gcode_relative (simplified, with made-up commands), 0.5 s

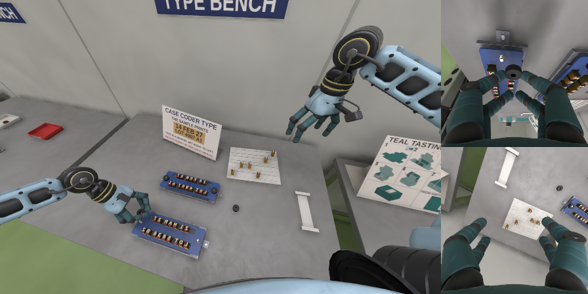R 421 -336 315, 0 0 -100, -10 100 0, 87, tips 19 -52 131, 19 51 131, -19 52 131, -19 -52 131. L 356 228 79, -15 -43 -89, 94 -34 1, 21, tips 18 17 131, 19 -21 131, -19 -9 128, -19 9 128. Base. Camera 131 -13 620, 66 -11 -74, -17 -99 0

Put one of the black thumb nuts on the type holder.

T1 G91 G1 X0.0 Y0.0 Z0.0 A0.0 B0.0 C0.0 S87.4
T2 G91 G1 X-10.8 Y4.7 Z-2.4 A0.1 B0.1 C-2.2 S6.5
T2 M100 (thumb) 0.0 2.3 1.1
T2 M100 (index) 0.0 -5.1 1.0
T2 M100 (middle) 0.0 -4.4 1.9
T2 M100 (ring) 0.0 4.3 1.9
